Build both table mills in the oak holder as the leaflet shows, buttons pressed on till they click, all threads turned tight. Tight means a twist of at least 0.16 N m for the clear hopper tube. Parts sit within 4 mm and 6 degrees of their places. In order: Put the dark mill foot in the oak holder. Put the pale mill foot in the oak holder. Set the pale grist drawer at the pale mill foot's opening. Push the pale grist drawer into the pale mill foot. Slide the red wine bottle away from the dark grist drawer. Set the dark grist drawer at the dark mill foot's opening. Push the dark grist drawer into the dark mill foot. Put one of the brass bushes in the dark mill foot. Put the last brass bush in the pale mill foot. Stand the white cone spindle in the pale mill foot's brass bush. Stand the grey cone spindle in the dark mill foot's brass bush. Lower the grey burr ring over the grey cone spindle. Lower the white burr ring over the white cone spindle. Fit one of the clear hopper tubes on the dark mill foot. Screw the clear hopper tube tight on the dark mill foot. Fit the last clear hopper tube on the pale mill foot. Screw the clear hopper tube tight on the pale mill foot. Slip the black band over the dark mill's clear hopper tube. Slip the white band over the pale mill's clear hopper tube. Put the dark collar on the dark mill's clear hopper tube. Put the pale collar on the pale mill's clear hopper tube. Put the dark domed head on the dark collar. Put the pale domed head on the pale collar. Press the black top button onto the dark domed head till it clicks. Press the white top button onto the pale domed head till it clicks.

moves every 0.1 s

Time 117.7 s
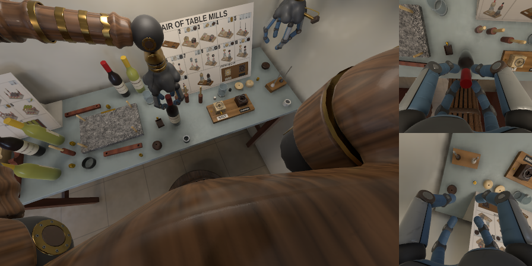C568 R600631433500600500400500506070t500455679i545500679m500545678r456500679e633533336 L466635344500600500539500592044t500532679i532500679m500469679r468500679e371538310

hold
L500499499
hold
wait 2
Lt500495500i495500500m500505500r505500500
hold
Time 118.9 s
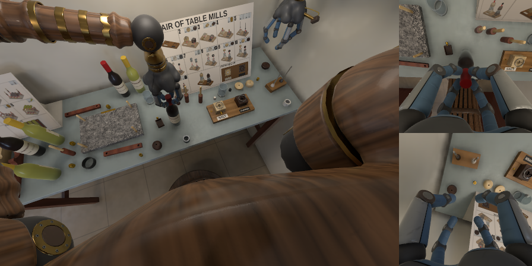C568 R600631433500600500400500506070t500455679i545500679m500545678r456500679e633533336 L466635345500600500539500592025t500522679i523500679m500478680r477500680e371538310

Lt500495500i495500500m500501500r503500500
Lt500500499i495500500m500501499r501500499
Lt500494497i493500496m500510495r510500495
Lt500485491i480500488m500524487r523500487
Lt500480489i475500484m500529483r529500483
Li476500485
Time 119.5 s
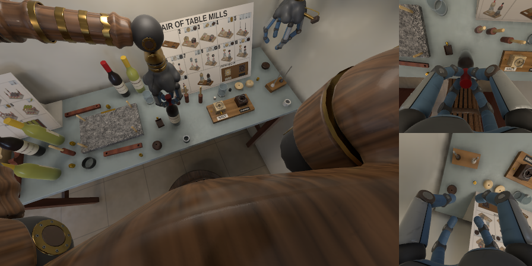C568 R600631433500600500400500506070t500455679i545500679m500545678r456500679e633533336 L466635345500600500539500592021t500520679i520500678m500480679r479500679e371538310

Lt500482490r527500484
Lt500481489i475500484m499529483r528500483
Lt500479487i471500481m499532480r532500480
Lt500476485i468500478m499535476r535500476
L500496500t500481489i475500484m499529482r528500483
L503492502
L509489507t500479487i471500481m499532479r531500480
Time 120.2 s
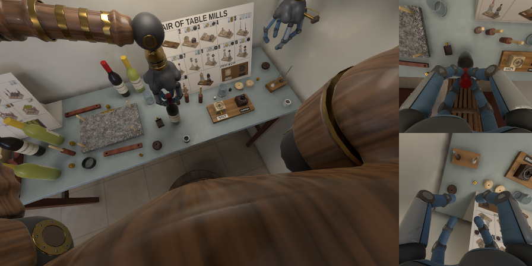C568 R600631433500600500400500506070t500455679i545500679m500545678r456500679e633533336 L466634345500600500539500592020t500520679i520500678m501480679r479500679e371538310

L516491514t500476485i468499478m499535476r534500477e519497513
L516493515500499500500t500475485i467499477m498536475r536500476
L512497511
L506502505
L500506500
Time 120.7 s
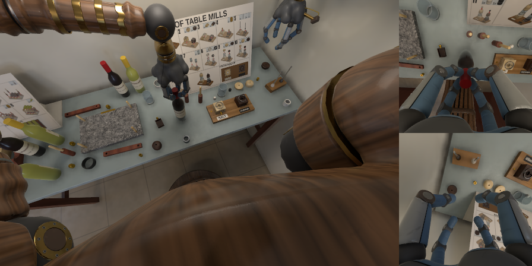C568 R600631433500600500400500506070t500455679i545500679m500545678r456500679e633533336 L473634352500600500538501592020t500520679i519500678m501480679r480500679e378538315

L498504498
L499500498
hold
hold
hold
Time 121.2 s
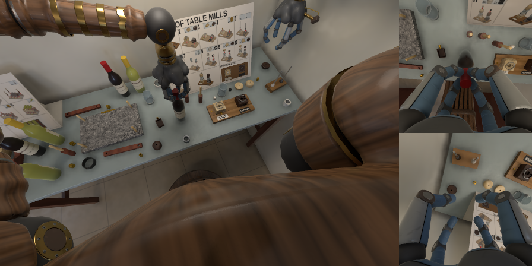C568 R600631433500600500400500506070t500455679i545500679m500545678r456500679e633533336 L473635352500600500538500592020t500520679i519500678m501480679r480500679e378540316

hold
hold
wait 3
L500499498t500487493i482500490m498520489r519501489
Lt500499500i499500500m500501500r501500500
L499499498t500501500i501500500m500499500r499500500
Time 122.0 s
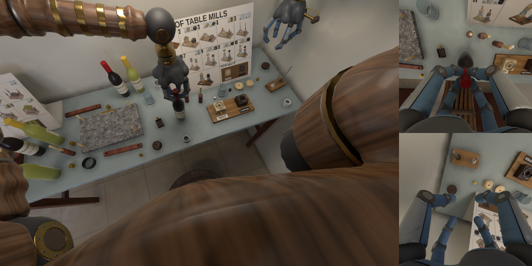C568 R600631433500600500400500506070t500455679i545500679m500545678r456500679e633533336 L473635352500600500538500592022t500521679i521500679m501479680r478500680e378540316

Lt500501500i501500500m500499500r499500500
Lt500502499i501500499m500499499r499500499
Lt500502499i502500499m500498499r498500499
Lt500508499i509500499m499491499r491500499
Lt500510500i512500500m499490500r490500500
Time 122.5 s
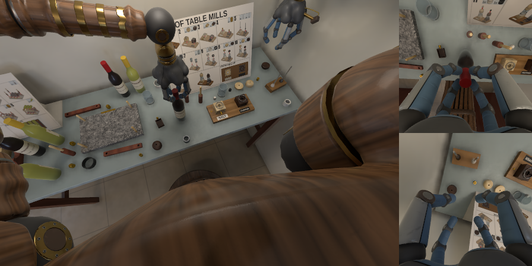C568 R600631433500600500400500506070t500455679i545500679m500545678r456500679e633533336 L473635352500600500538500592030t500525679i524500678m501476679r475500679e378540316

Lt500507500i509500500r493500500
Li504500501m500496500
Li500500501m500499500
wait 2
L500491499t500506500i505500500m500494500r494500500
L500483499t500511500i511500500m500489500r488500500e502491499
